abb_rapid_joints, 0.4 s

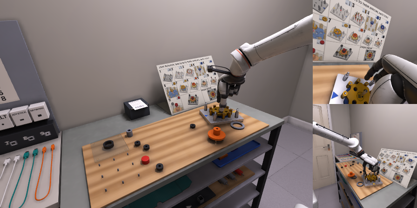R joints 30 3 111 -29 35 31, 571 -304 885, 9 5 -99, 60 -80 1, 59, tips 22 11 177, 22 121 178, 9 63 91, -14 60 80, -31 59 73. Torso joints 332. Base. Camera 187 414 1257, 71 -56 -42, -65 -76 -8
MoveAbsJ [29.6,3.2,110.9,-28.8,35.1,30.8], vmax, fine, tool0;
g_MoveTo 59.2;
Set_thumb [22.1,11.4,176.7];
Set_index [21.7,120.6,178.2];
Set_middle [9.0,63.1,90.7];
Set_ring [-14.1,60.1,80.2];
Set_little [-31.3,59.2,72.7];
Set_torso [331.8];
Set_base [0.0,0.0,0.0];

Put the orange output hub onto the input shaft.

MoveAbsJ [29.6,2.6,109.4,-28.1,37.5,28.5], vmax, fine, tool0;
g_MoveTo 65.4;
Set_thumb [21.4,7.1,176.6];
Set_index [21.8,126.4,178.1];
Set_middle [9.0,61.4,105.1];
Set_ring [-14.0,57.4,90.0];
Set_little [-31.3,57.3,80.8];
